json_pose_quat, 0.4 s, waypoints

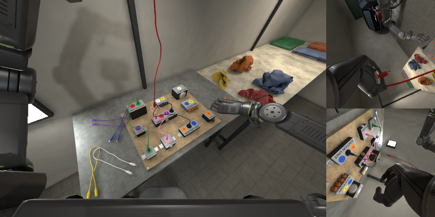R 490 -262 218, 86 13 -50, -15 99 0, 7, tips 14 26 91, 15 53 92, 5 36 63, -8 34 56, -18 33 50. L 486 13 619, 74 -56 -36, 58 81 -7, 0, tips 14 -30 89, 15 -48 91, 6 -38 53, -9 -36 47, -18 -35 42. Base. Head 0 50. Camera 130 -1 620, 64 0 -77, 0 -100 0
{"right": {"position": [0.490, -0.262, 0.218], "rotation": [0.499, -0.064, 0.863, 0.039], "gripper": 0.007, "thumb": [0.014, 0.026, 0.091], "index": [0.015, 0.053, 0.092], "middle": [0.005, 0.036, 0.063], "ring": [-0.008, 0.034, 0.056], "little": [-0.018, 0.033, 0.050]}, "left": {"position": [0.486, 0.013, 0.619], "rotation": [0.529, 0.234, 0.791, -0.200], "gripper": 0.000, "thumb": [0.014, -0.030, 0.089], "index": [0.015, -0.048, 0.091], "middle": [0.006, -0.038, 0.053], "ring": [-0.009, -0.036, 0.047], "little": [-0.018, -0.035, 0.042]}, "base": [0.000, 0.000, 0.000], "head": [0.001, 0.873]}

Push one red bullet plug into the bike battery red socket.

{"right": {"index": [0.014, 0.053, 0.091], "middle": [0.004, 0.036, 0.062]}, "left": {"thumb": [0.016, -0.045, 0.081], "index": [0.018, -0.034, 0.082], "ring": [-0.009, -0.035, 0.047], "little": [-0.018, -0.034, 0.043]}, "base": [0.000, 0.000, -0.001], "head": [-0.002, 0.874]}
